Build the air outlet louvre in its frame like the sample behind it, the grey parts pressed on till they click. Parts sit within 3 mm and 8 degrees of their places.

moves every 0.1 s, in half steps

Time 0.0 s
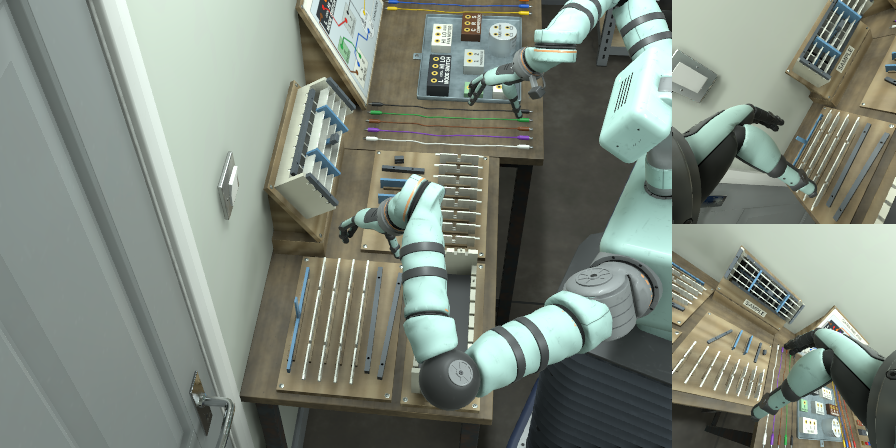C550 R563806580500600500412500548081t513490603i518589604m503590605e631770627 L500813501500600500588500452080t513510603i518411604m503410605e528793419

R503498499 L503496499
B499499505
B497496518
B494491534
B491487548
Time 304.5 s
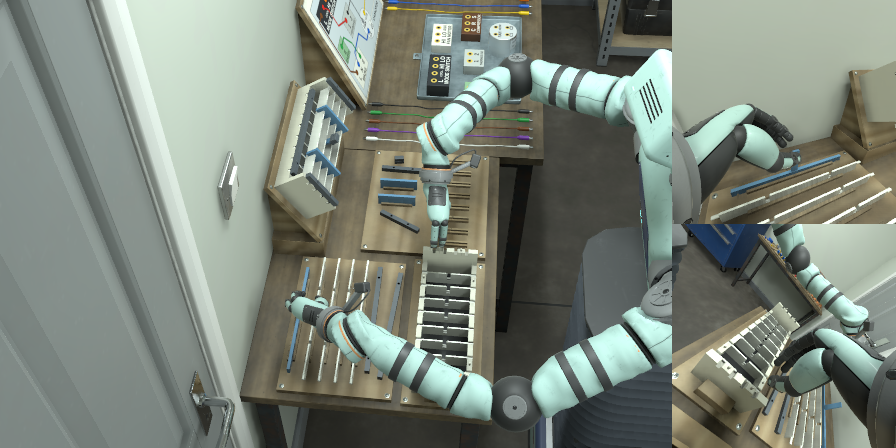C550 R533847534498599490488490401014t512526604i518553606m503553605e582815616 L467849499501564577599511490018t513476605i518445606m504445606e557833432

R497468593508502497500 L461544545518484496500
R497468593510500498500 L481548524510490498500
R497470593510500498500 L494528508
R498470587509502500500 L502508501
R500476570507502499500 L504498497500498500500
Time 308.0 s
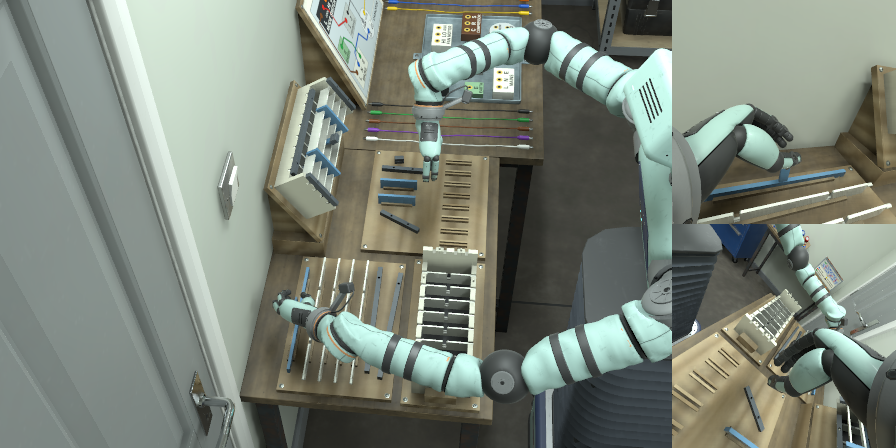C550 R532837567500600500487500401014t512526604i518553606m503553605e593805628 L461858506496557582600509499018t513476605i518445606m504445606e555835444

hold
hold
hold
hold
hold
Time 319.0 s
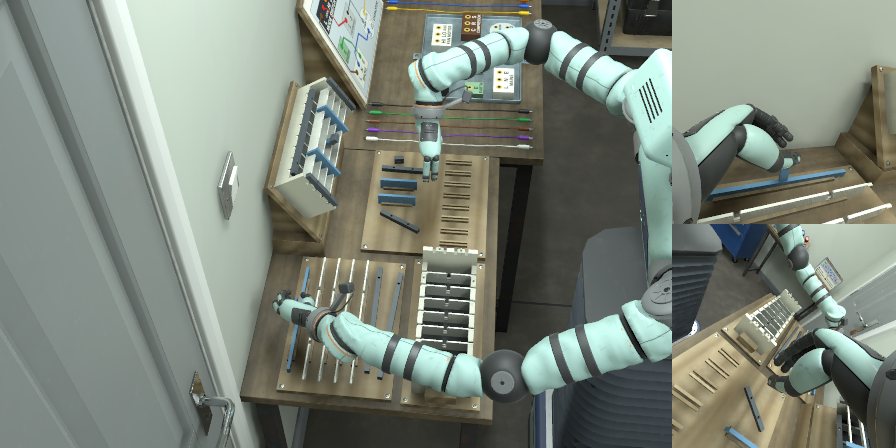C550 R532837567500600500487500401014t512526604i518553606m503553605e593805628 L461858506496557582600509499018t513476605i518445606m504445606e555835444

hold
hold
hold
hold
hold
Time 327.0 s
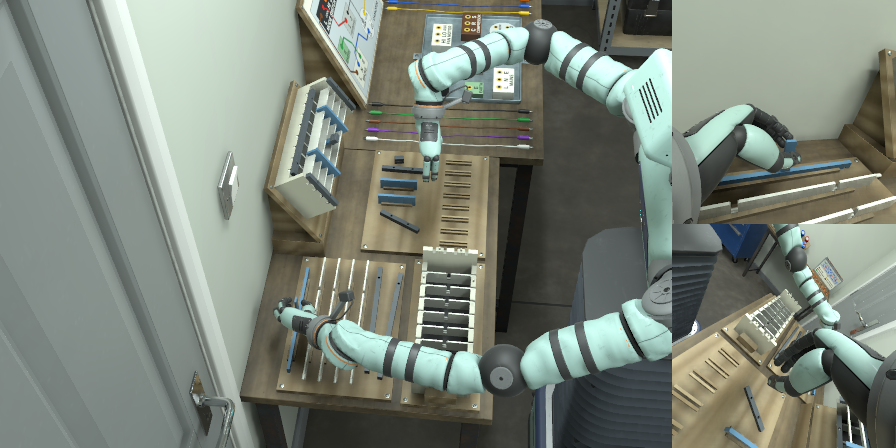C550 R532837567500600500487500401014t512526604i518553606m503553605e593805628 L460865506496557582600509499018t513476605i518445606m504445606e556837447

hold
hold
hold
hold
hold
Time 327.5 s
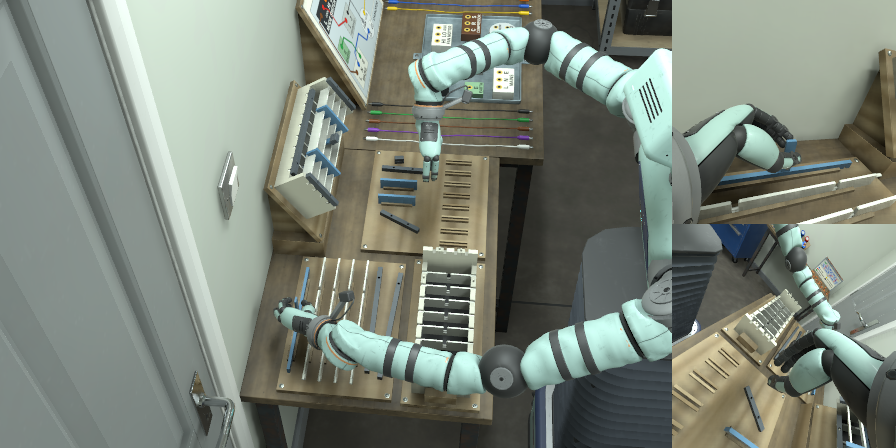C550 R532837567500600500487500401014t512526604i518553606m503553605e593805628 L460865506496557582600509499018t513476605i518445606m504445606e556837447

hold
Lt501491500i500509500m500509500
hold
hold
hold
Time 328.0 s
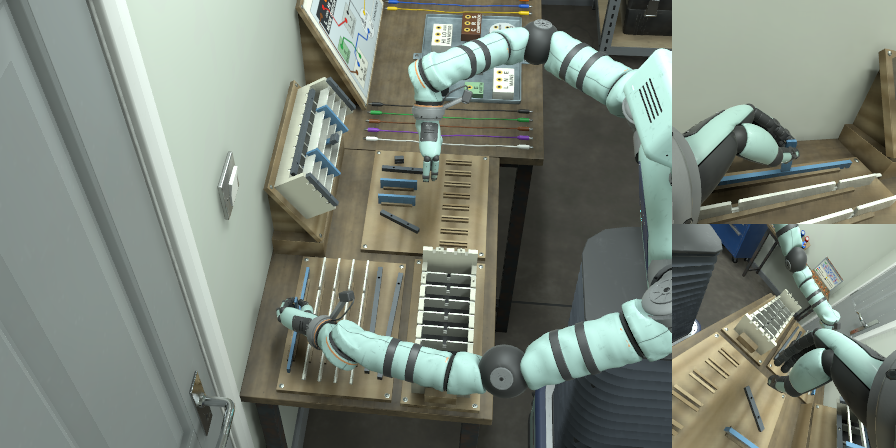C550 R532837567500600500487500401014t512526604i518553606m503553605e593805628 L460865506496557582600509499003t514468605i518453606m504453606e556837447

hold
Lt499497499i500502499m500502499
Lt499496498i500503498m500503498
Lm500504498
Lt499495498i499503499m500504498
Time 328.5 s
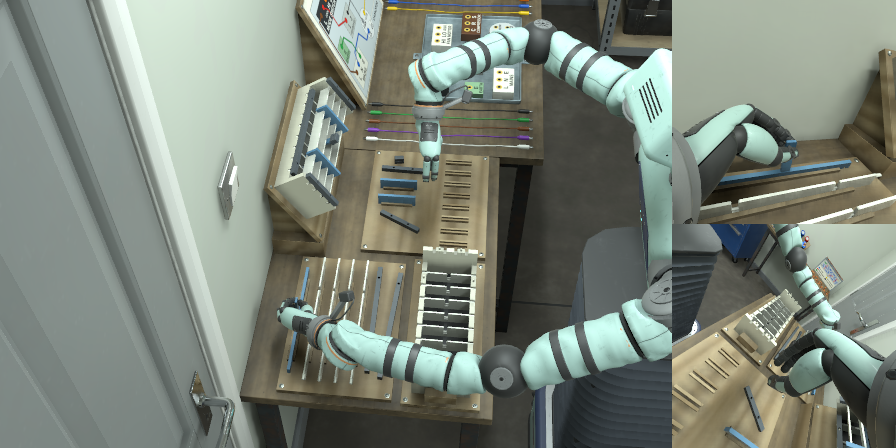C550 R532837567500600500487500401014t512526604i518553606m503553605e593805628 L460865506496557582600509499001t513468604i518454605m503454605e556837447

Lt499494498i499503499
Li499503500
hold
hold
hold
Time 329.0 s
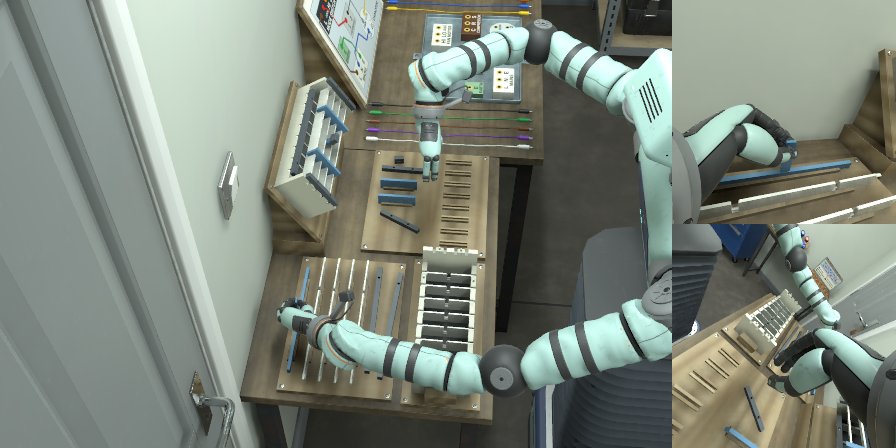C550 R532837567500600500487500401014t512526604i518553606m503553605e593805628 L460864506496557582600509499001t512468604i517455606m503454605e556837447

hold
hold
hold
hold
hold
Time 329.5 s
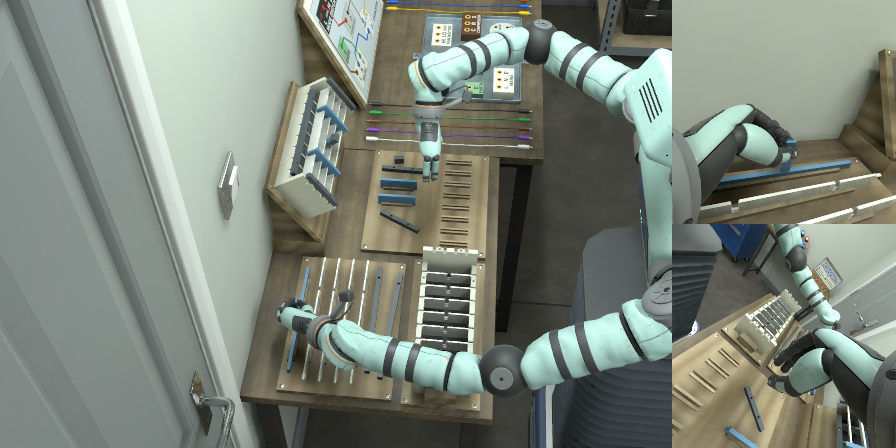C550 R532837567500600500487500401014t512526604i518553606m503553605e593805628 L460864506496557582600509499001t512468604i517455606m503454605e556837447

hold
hold
L505476498
L508454497
L522432496
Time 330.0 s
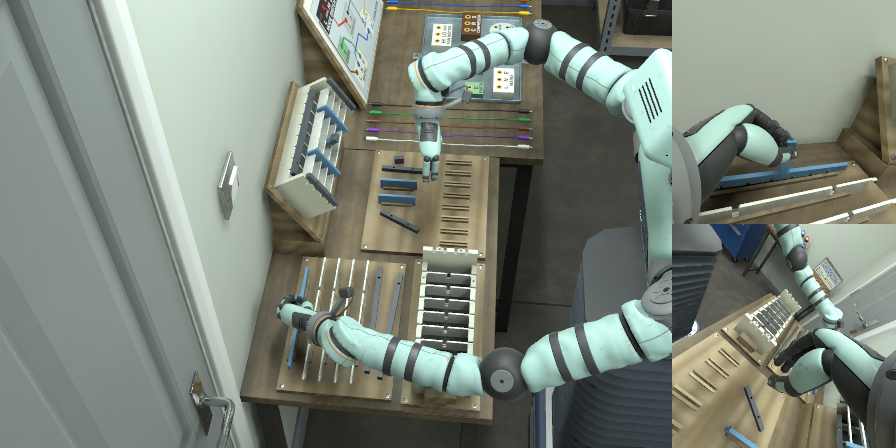C550 R531837567500600500487500401014t512526604i518553606m503553605e593805628 L461860506496557582600509499000t512468604i517455606m503455605e556836445

L541424494
L568446490
L591472489
L600488489
L603496488
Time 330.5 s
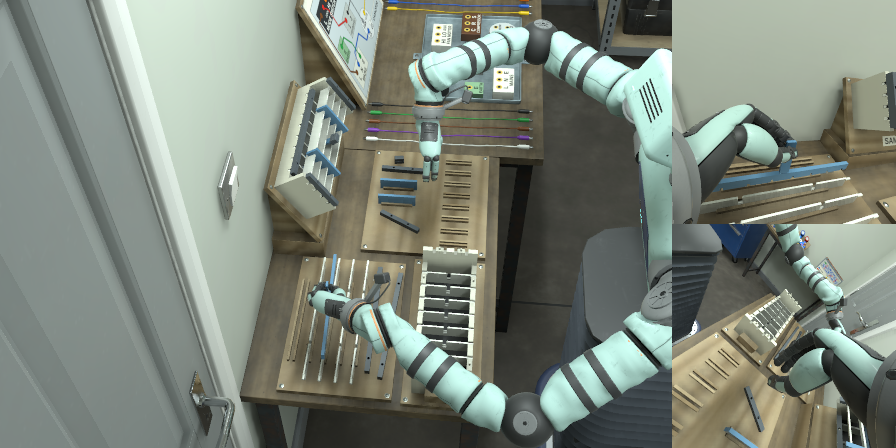C550 R532837567500600500487500401014t512526604i518553606m503553605e593805628 L480849504495557582600509500000t512468604i517455606m503455605e563839423

L602498490
L602498490
L600498489
L600498489
L600498489
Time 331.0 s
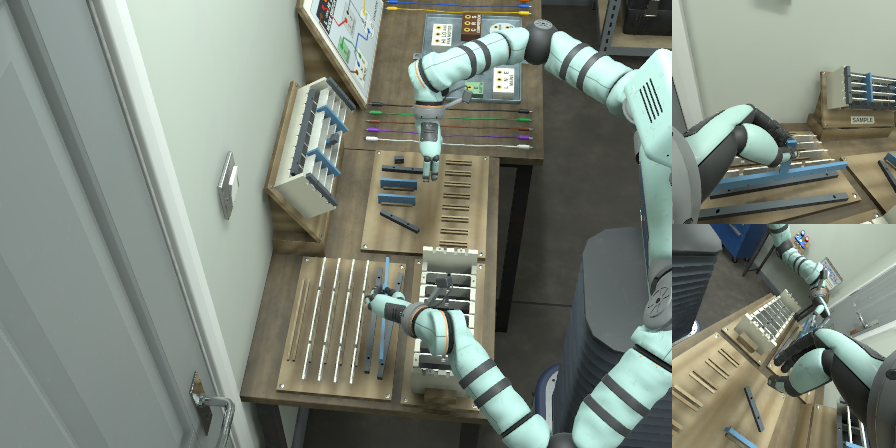C550 R532837567500600500487500401014t512526604i518553606m503553605e593805628 L507849500495557582600509500000t512468604i517455606m503455605e578847409

L599498486
L600500489
L595502491
L573510490
L548514494
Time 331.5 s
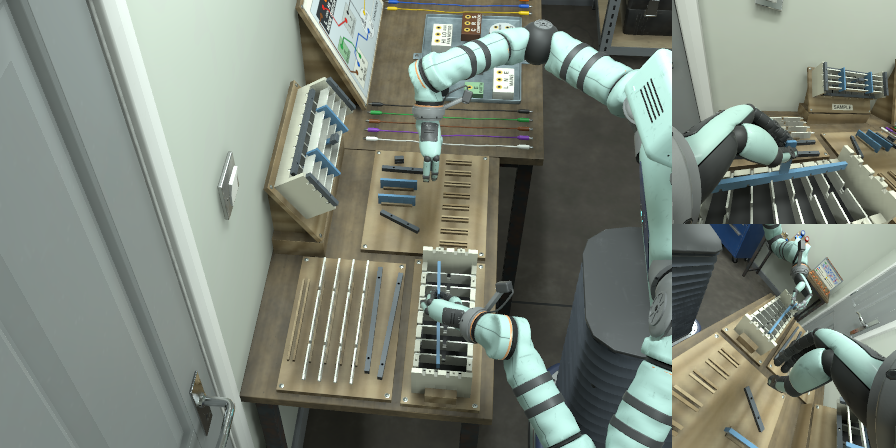C550 R532837567500600500487500401014t512526604i518553606m503553605e593805628 L532850497495557582600509500000t512468604i517455606m503455605e594852401

L526510498
hold
hold
hold
hold
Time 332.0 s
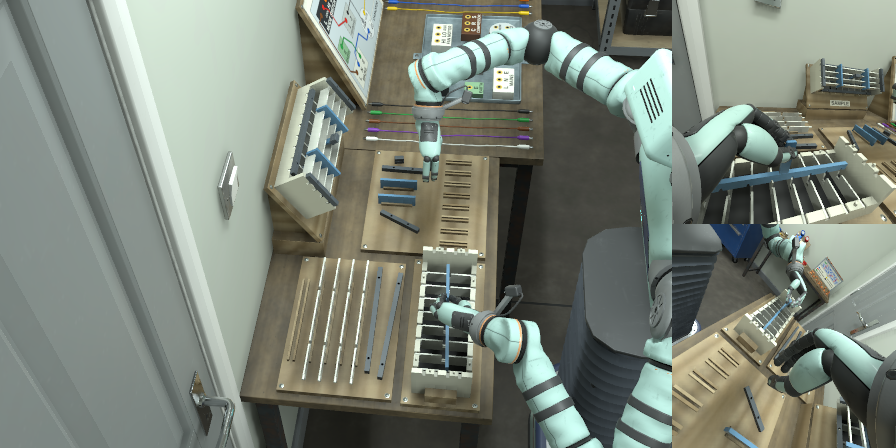C550 R531837567500600500487500401014t512526604i518553606m503553605e593805628 L535852497496557582600509499000t512468604i517455606m503455605e596853400

hold
L500498500
hold
L502498501
L502498501
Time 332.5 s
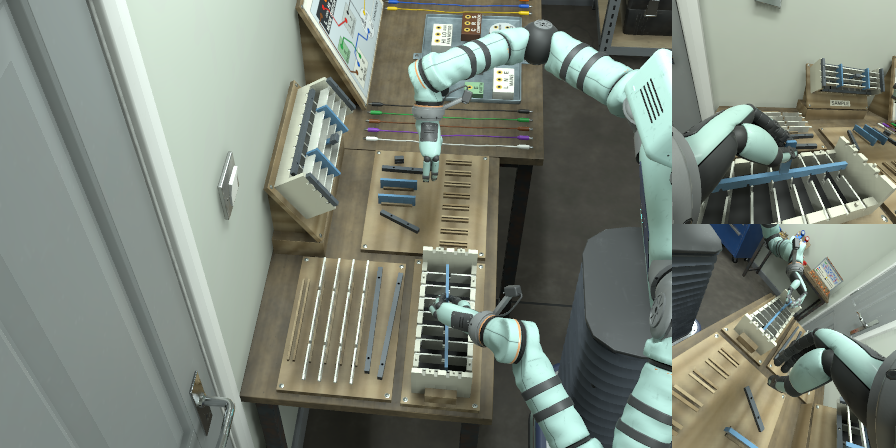C550 R532837567500600500487500401014t512526604i518553606m503553605e593805628 L534852497496557582600509499000t512468604i517455606m503455605e596853400

hold
hold
hold
hold
hold
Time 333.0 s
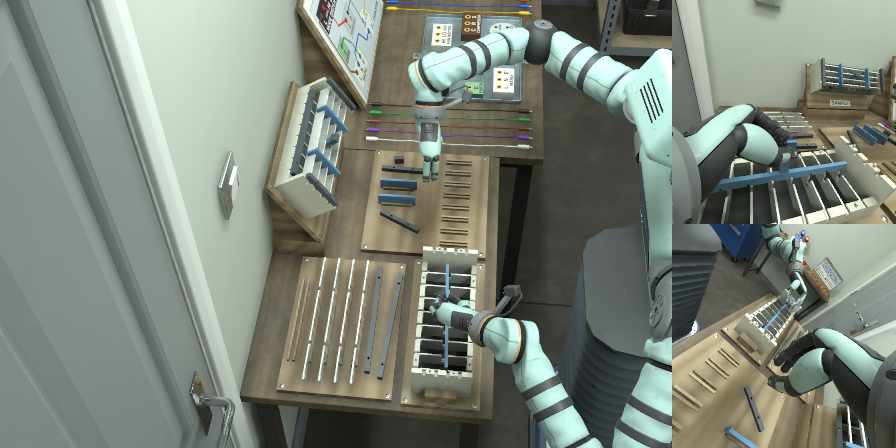C550 R532837567500600500487500401014t512526604i518553606m503553605e593805628 L534852497496557582600509499000t512468604i517455606m503455605e596854400

hold
hold
hold
hold
hold
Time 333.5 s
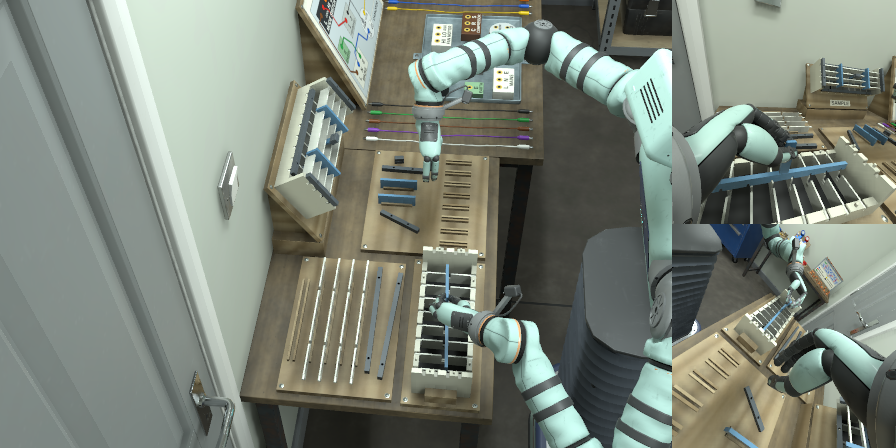C550 R532837567500600500487500401014t512526604i518553606m503553605e593805628 L534852497496557582600509499000t512468604i517455606m503455605e596854400

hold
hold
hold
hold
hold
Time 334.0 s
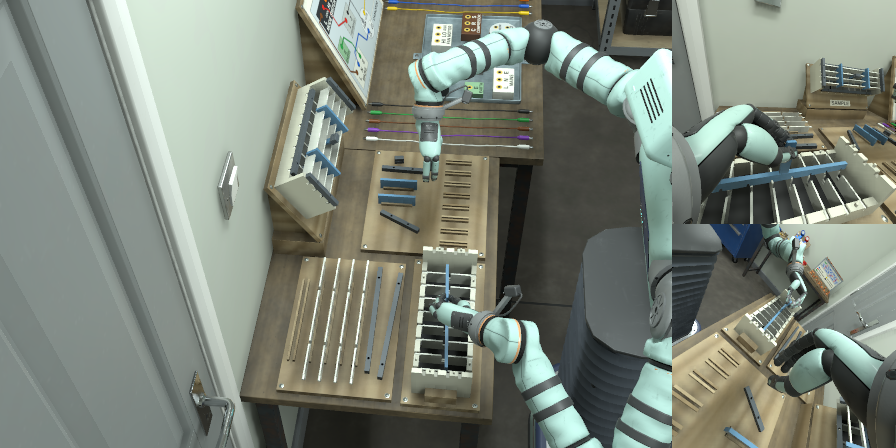C550 R532837567500600500487500401014t512526604i518553606m503553605e593805628 L534852497496557582600509499000t512468604i517455606m503455605e596854400

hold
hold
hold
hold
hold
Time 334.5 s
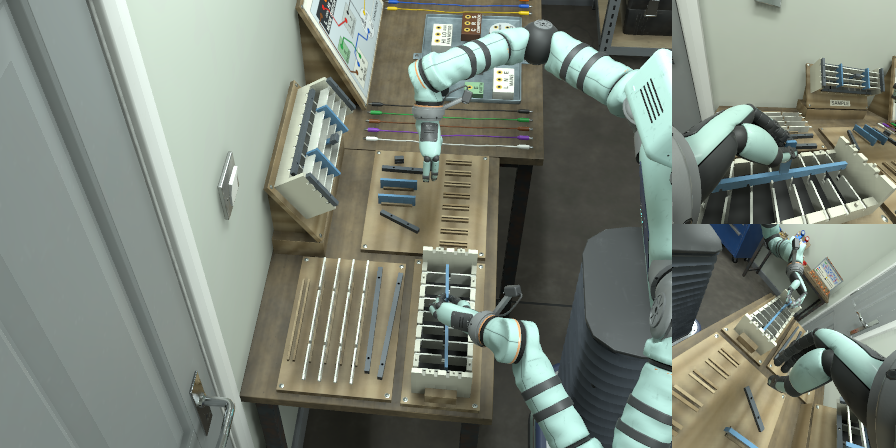C550 R532837567500600500487500401014t512526604i518553606m503553605e593805628 L534852497496557582600509499000t512468604i517455606m503455605e596854400

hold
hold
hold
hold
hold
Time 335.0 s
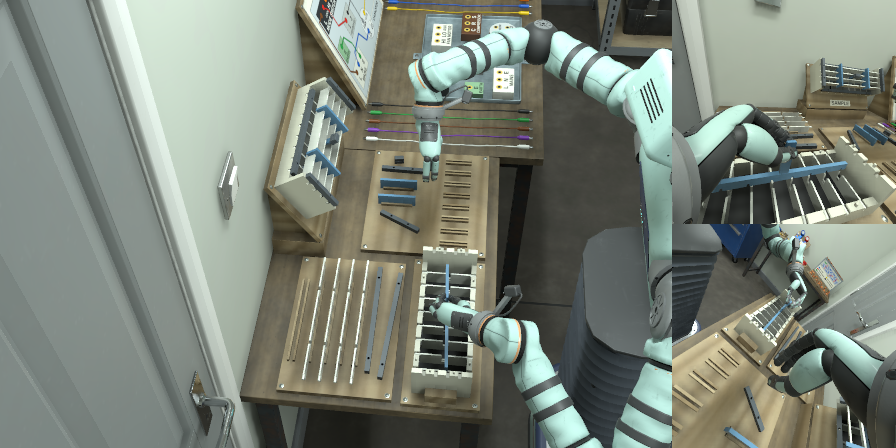C550 R532837567500600500487500401014t512526604i518553606m503553605e593805628 L534852497496557582600509499000t512468604i517455606m503455605e596854400

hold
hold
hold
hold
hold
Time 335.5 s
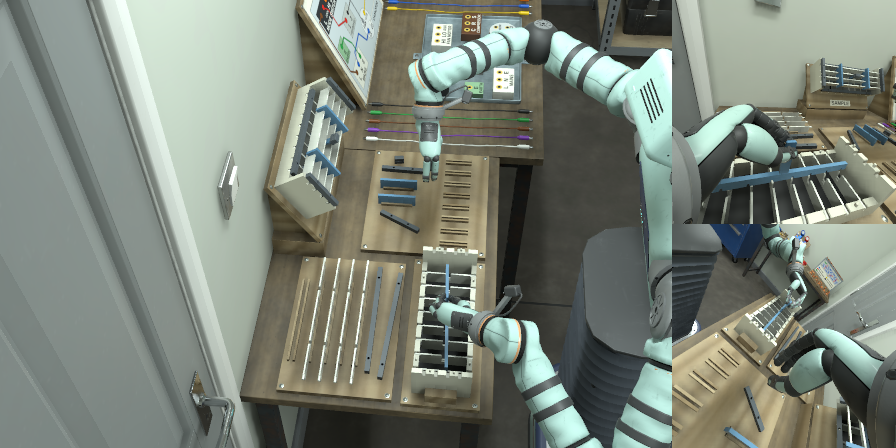C550 R532837567500600500487500401014t512526604i518553606m503553605e593805628 L534852497496557582600509499000t512468604i517455606m503455605e596854400

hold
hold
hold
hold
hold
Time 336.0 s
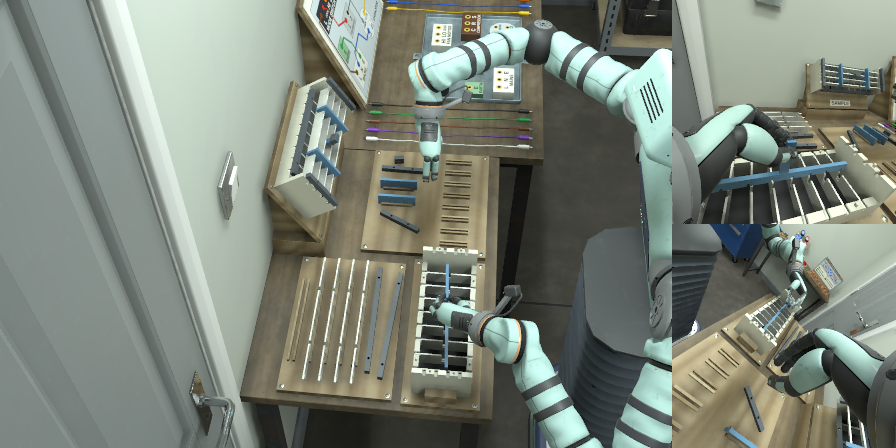C550 R532837567500600500487500401014t512526604i518553606m503553605e593805628 L534852497496557582600509499000t512468604i517455606m503455605e596854400

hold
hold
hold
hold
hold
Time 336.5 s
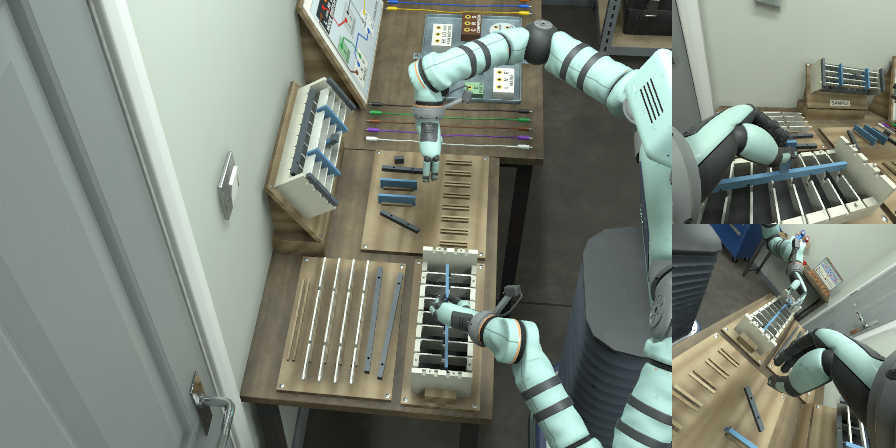C550 R532837567500600500487500401014t512526604i518553606m503553605e593805628 L534852497496557582600509499000t512468604i517455606m503455605e596854400

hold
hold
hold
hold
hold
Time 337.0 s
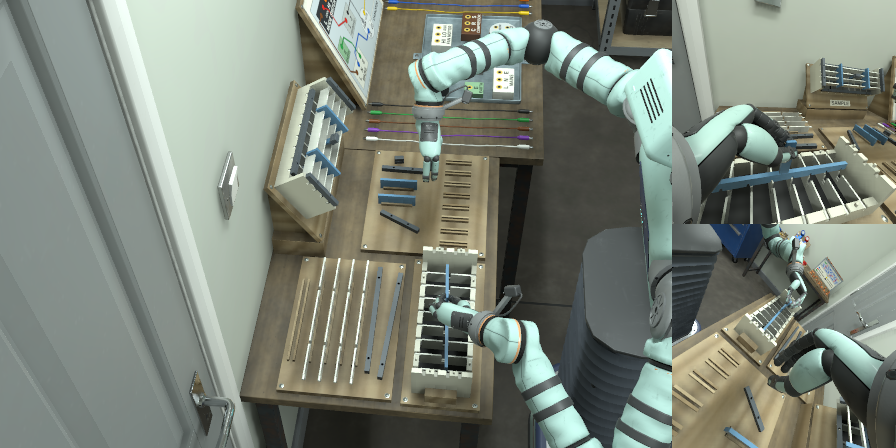C550 R532837567500600500487500401014t512526604i518553606m503553605e593805628 L534852497496557582600509499000t512468604i517455606m503455605e596854400

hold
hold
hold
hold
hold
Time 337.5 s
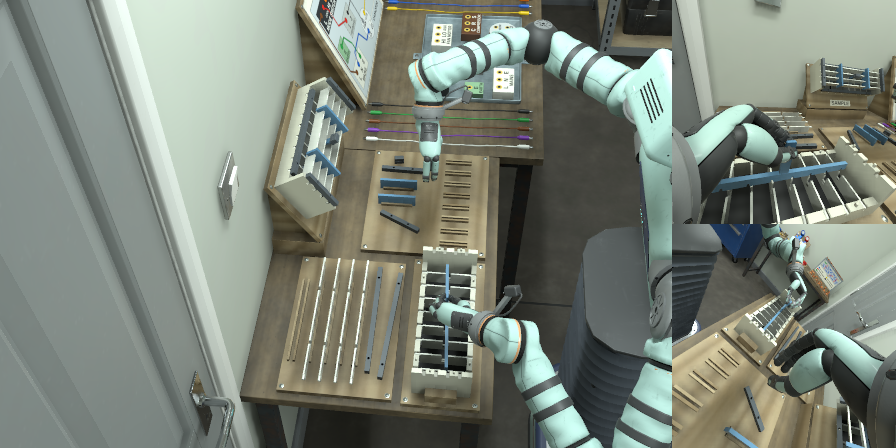C550 R532837567500600500487500401014t512526604i518553606m503553605e593805628 L534852497496557582600509499000t512468604i517455606m503455605e596854400

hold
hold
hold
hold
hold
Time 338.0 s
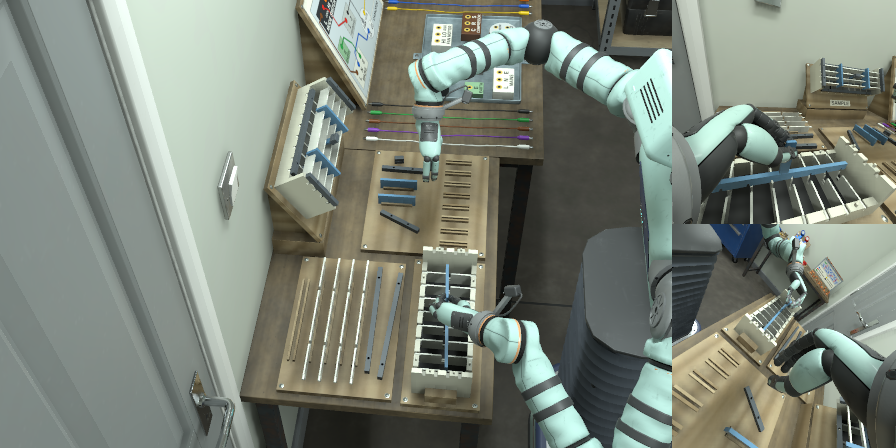C550 R532837567500600500487500401014t512526604i518553606m503553605e593805628 L534852497496557582600509499000t512468604i517455606m503455605e596854400

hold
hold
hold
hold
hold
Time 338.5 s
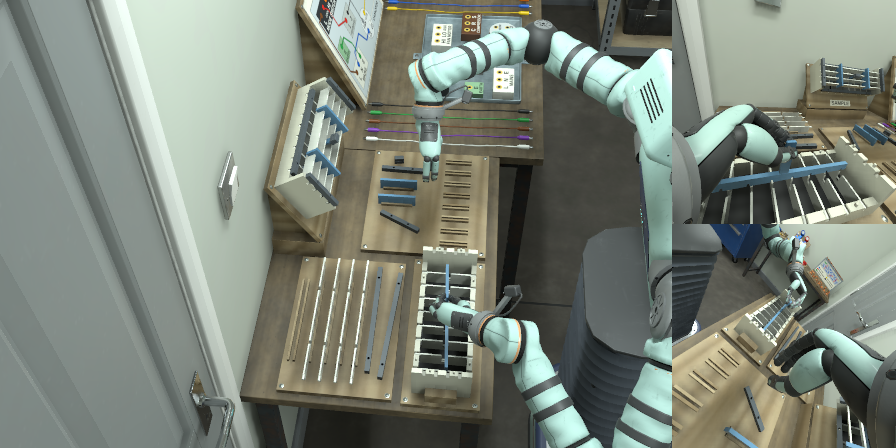C550 R532837567500600500487500401014t512526604i518553606m503553605e593805628 L534852497496557582600509499000t512468604i517455606m503455605e596854400

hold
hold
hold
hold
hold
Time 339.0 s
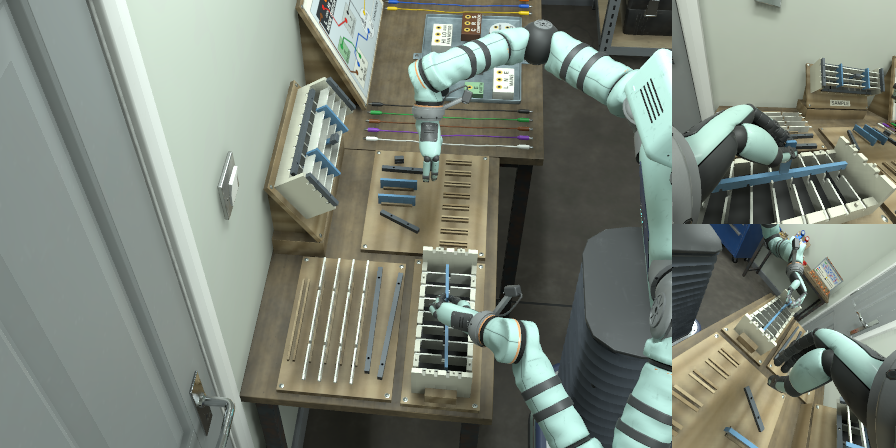C550 R532837567500600500487500401014t512526604i518553606m503553605e593805628 L534852497496557582600509499000t512468604i517455606m503455605e596854400

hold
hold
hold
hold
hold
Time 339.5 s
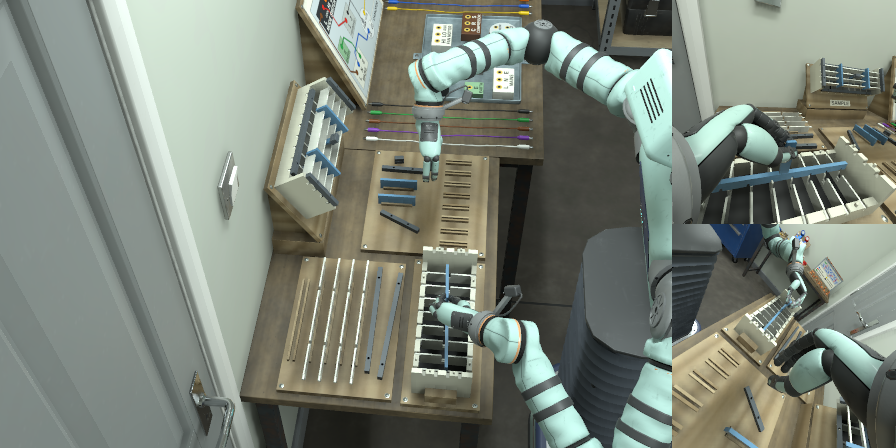C550 R532837567500600500487500401014t512526604i518553606m503553605e593805628 L534852497496557582600509499000t512468604i517455606m503455605e596854400

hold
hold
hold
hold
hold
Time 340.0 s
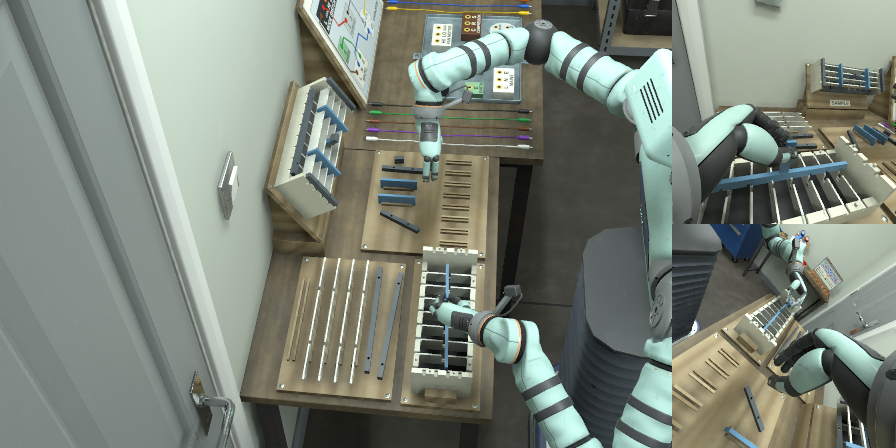C550 R532837567500600500487500401014t512526604i518553606m503553605e593805628 L534852497496557582600509499000t512468604i517455606m503455605e596854400

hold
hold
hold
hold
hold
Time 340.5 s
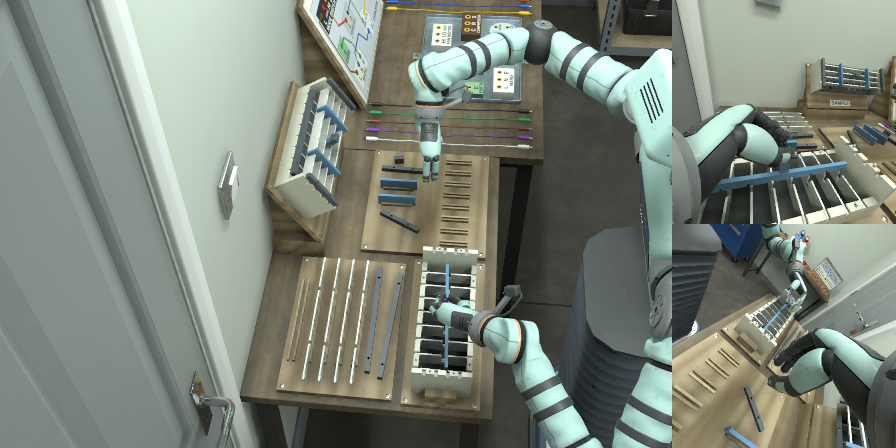C550 R532837567500600500487500401014t512526604i518553606m503553605e593805628 L534852497496557582600509499000t512468604i517455606m503455605e596854400

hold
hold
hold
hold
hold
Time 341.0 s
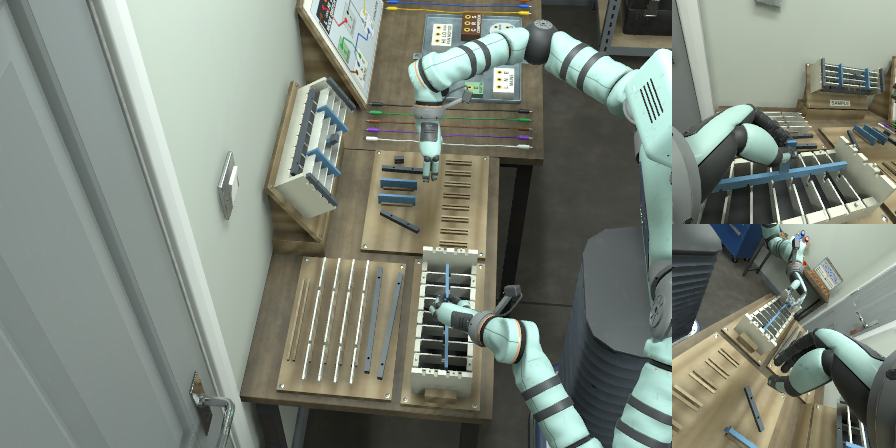C550 R532837567500600500487500401014t512526604i518553606m503553605e593805628 L534852497496557582600509499000t512468604i517455606m503455605e596854400

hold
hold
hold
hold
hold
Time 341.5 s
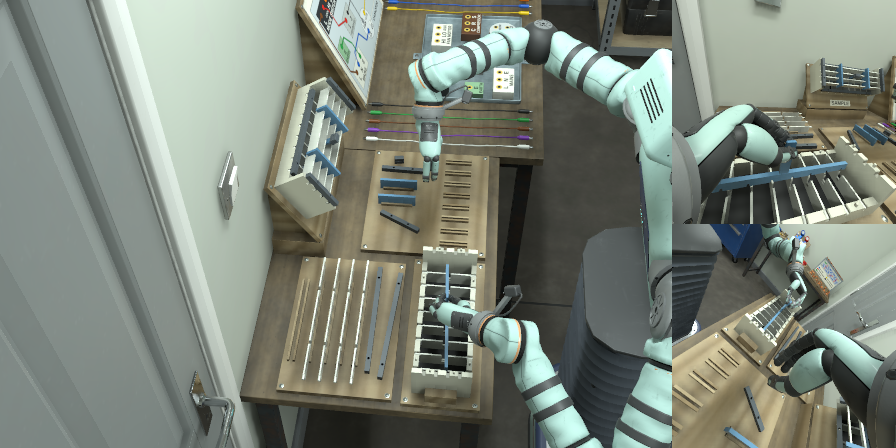C550 R532837567500600500487500401014t512526604i518553606m503553605e593805628 L534852497496557582600509499000t512468604i517455606m503455605e596854400

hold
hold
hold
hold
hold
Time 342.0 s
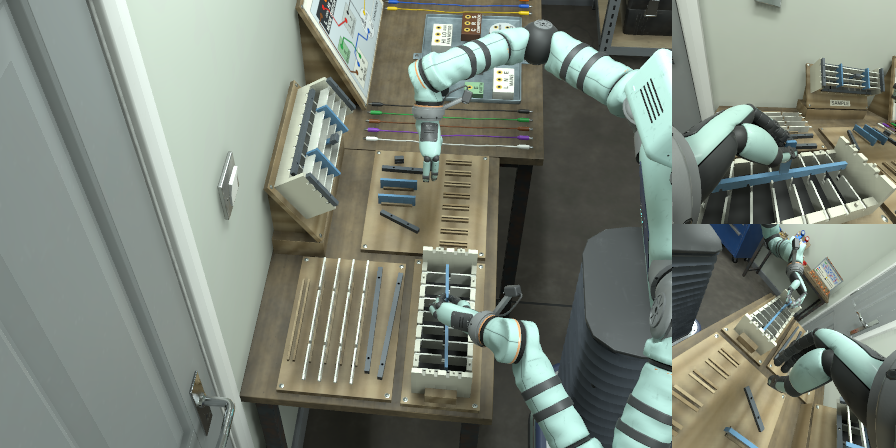C550 R532837567500600500487500401014t512526604i518553606m503553605e593805628 L534852497496557582600509499000t512468604i517455606m503455605e596854400

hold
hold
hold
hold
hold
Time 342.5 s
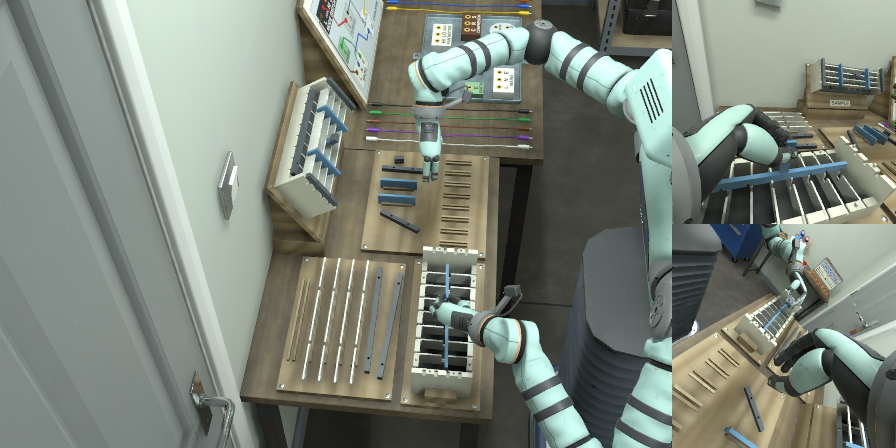C550 R532837567500600500487500401014t512526604i518553606m503553605e593805628 L534852497496557582600509499000t512468604i517455606m503455605e596854400

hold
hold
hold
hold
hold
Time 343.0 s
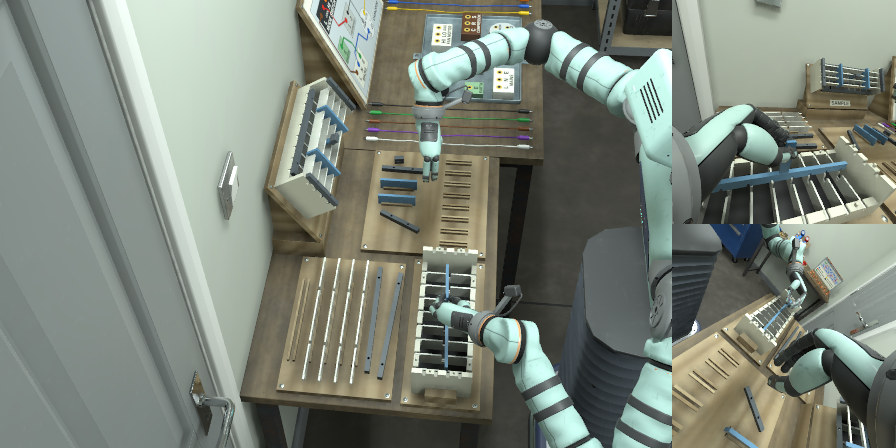C550 R532837567500600500487500401014t512526604i518553606m503553605e593805628 L534852497496557582600509499000t512468604i517455606m503455605e596854400

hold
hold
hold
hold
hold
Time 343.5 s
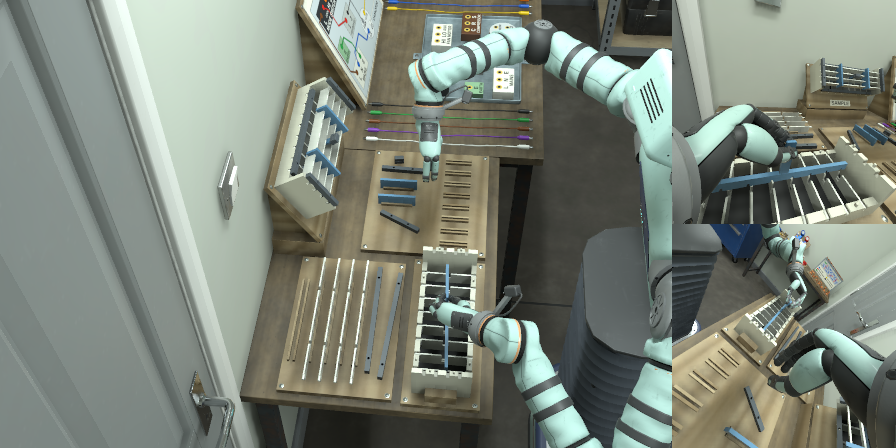C550 R532837567500600500487500401014t512526604i518553606m503553605e593805628 L534852497496557582600509499000t512468604i517455606m503455605e596854400

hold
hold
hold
L502500501504502502500
L502502501506506501500
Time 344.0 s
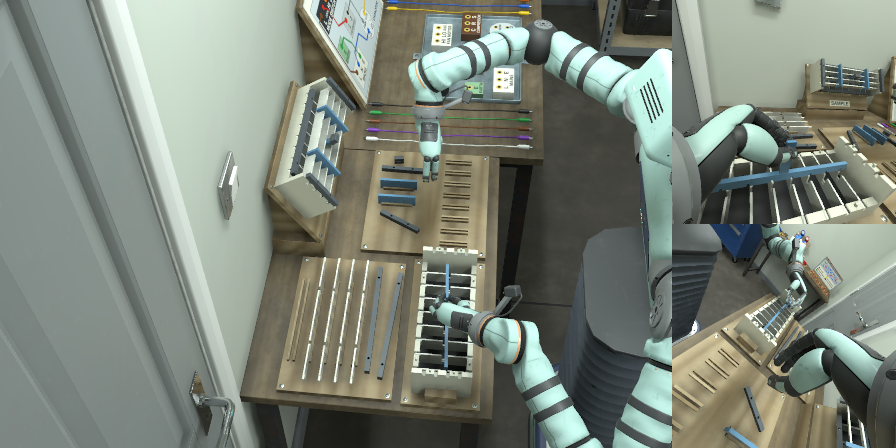C550 R532837567500600500487500401014t512526604i518553606m503553605e593805628 L534852497496556583600509498000t512468604i517455606m503455605e597854400

L502502501506506501500
L500504500507504504500
L502508501505504503500
L502512501
hold
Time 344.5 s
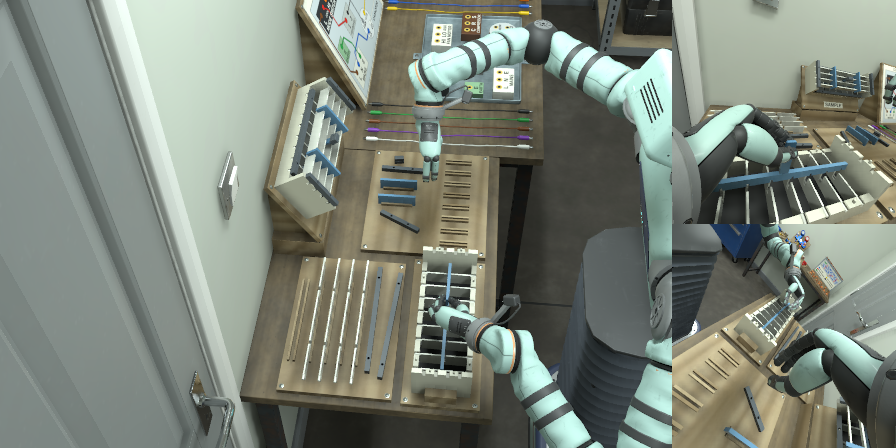C550 R532837567500600500487500401014t512526604i518553606m503553605e593805628 L534855497499552586599511495000t512468604i517455606m503455605e599854399

L503500499
hold
hold
hold
hold
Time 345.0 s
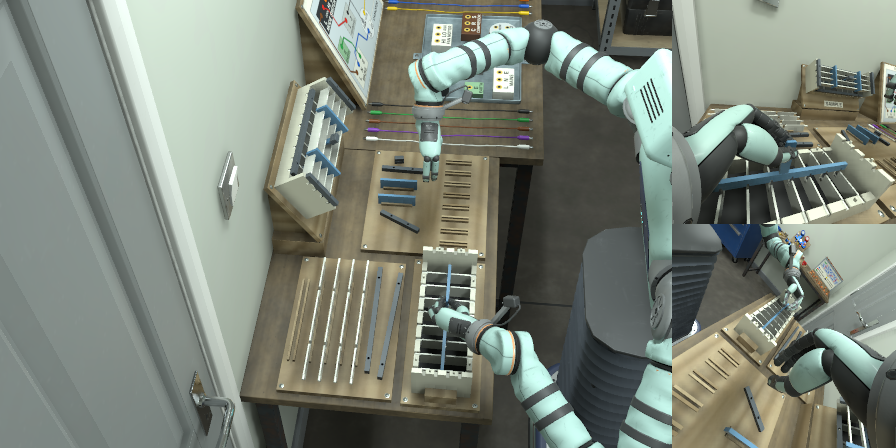C550 R532837567500600500487500401014t512526604i518553606m503553605e593805628 L534855497499552586599511495000t512468604i517455606m503455605e599854399

hold
hold
hold
hold
hold
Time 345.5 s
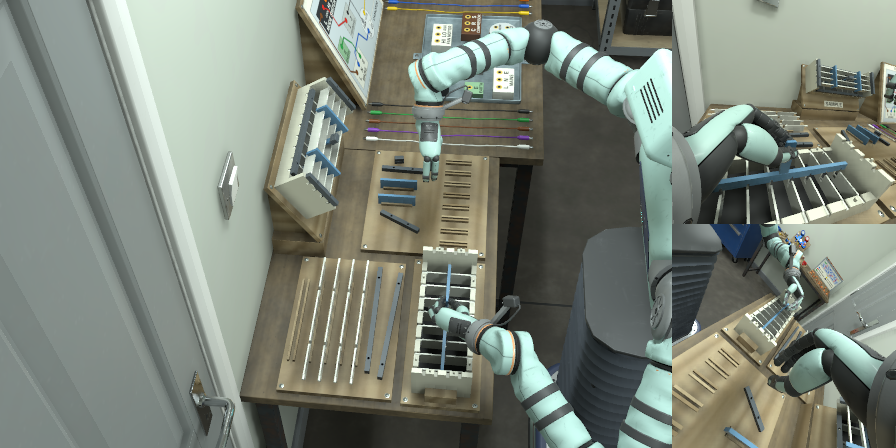C550 R532837567500600500487500401014t512526604i518553606m503553605e593805628 L534855497499552586599511495000t512468604i517455606m503455605e599854399

hold
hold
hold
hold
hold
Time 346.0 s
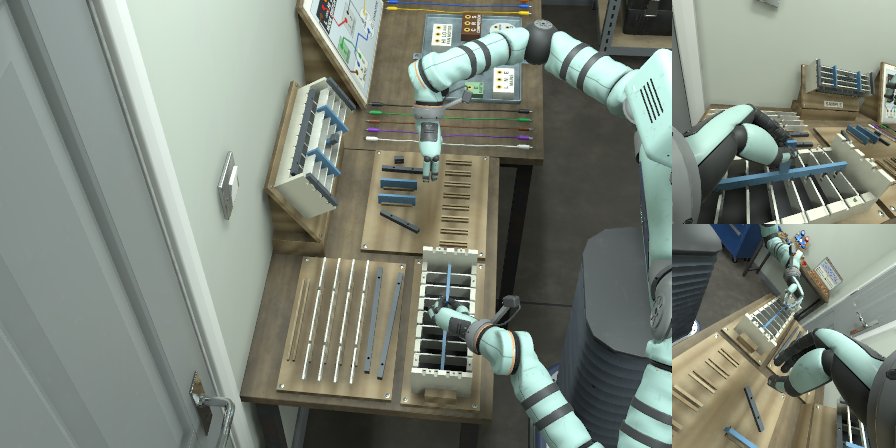C550 R532837567500600500487500401014t512526604i518553606m503553605e593805628 L534855497499552586599511495000t512468604i517455606m503455605e599854399

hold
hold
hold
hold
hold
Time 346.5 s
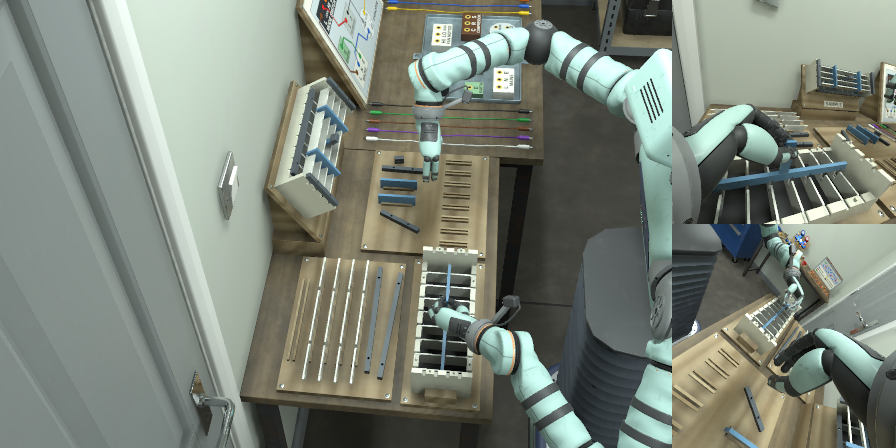C550 R532837567500600500487500401014t512526604i518553606m503553605e593805628 L534855497499552586599511495000t512468604i517455606m503455605e599854399

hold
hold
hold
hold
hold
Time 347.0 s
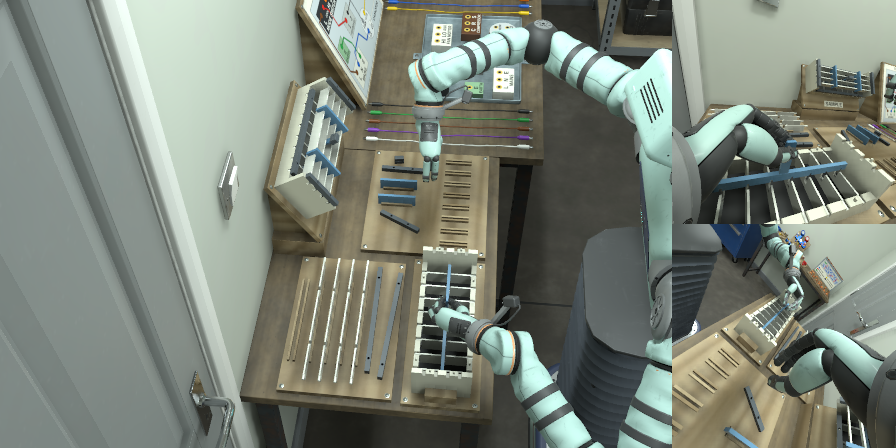C550 R532837567500600500487500401014t512526604i518553606m503553605e593805628 L534855497499552586599511495000t512468604i517455606m503455605e599854399

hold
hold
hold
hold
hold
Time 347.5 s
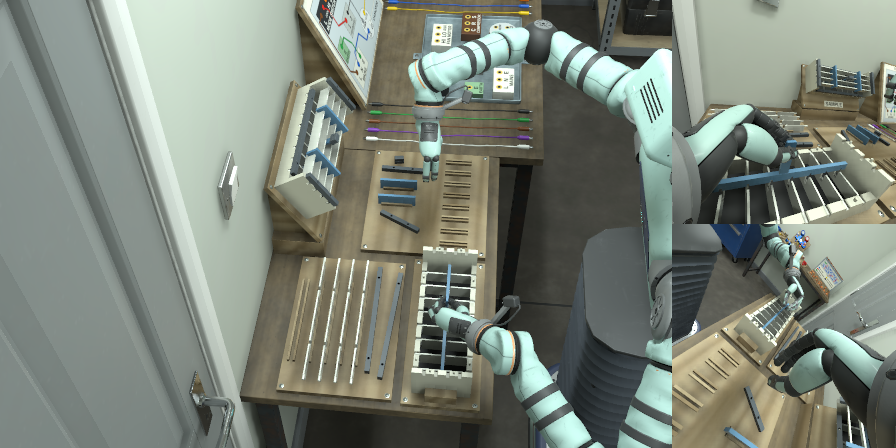C550 R532837567500600500487500401014t512526604i518553606m503553605e593805628 L534855497499552586599511495000t512468604i517455606m503455605e599854399

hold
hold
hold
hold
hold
